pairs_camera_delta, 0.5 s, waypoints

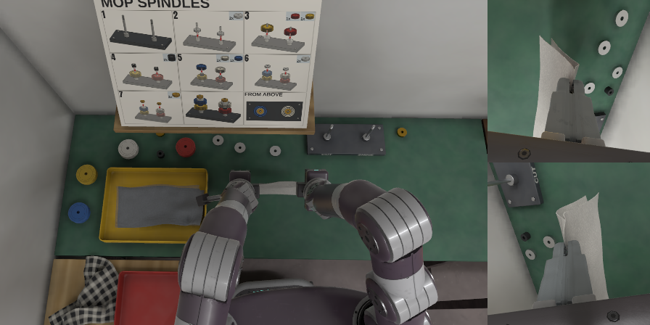R 173 54 1146, 2 -10 99, 0 99 10, 2. L -8 59 1149, 1 -9 100, 0 -100 -9, 2. Base. Camera 1287, -1 -32 -95

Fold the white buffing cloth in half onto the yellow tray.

R: position x=+6 y=+0 z=+0 rotation rx=+0.0 ry=-0.3 rz=+0.1 grip=+3 | L: position x=+6 y=+0 z=-1 rotation rx=+0.0 ry=-0.2 rz=+0.1 grip=+2 | base forward=+0 left=+11 turn_left=-0.1
